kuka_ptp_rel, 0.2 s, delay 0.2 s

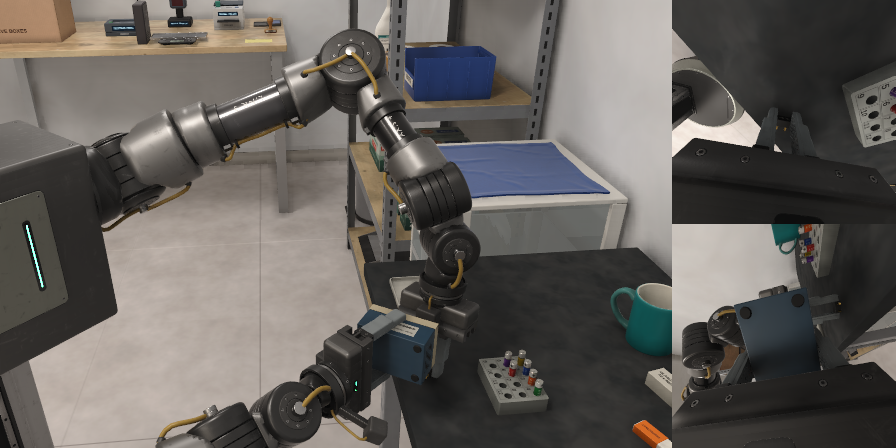R joints 56 -18 -75 63 -11 4 -40, 484 389 111, 10 100 -1, 0 -1 -100, 70. L joints -52 131 21 97 -44 25 45, 500 470 21, 0 -14 -99, 100 5 0, 19. Torso joints 616. Camera 858 -209 665, -56 69 -46, 78 63 0

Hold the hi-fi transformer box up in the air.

R: PTP_REL {A1 0.02, A2 -0.06, A3 -0.01, A4 -0.12, A5 -0.01, A6 0.05, A7 0.00}
R: GRIP(60.0)
L: PTP_REL {A1 2.60, A2 0.23, A3 -0.57, A4 -0.22, A5 -1.58, A6 1.93, A7 -0.66}
L: GRIP(31.9)
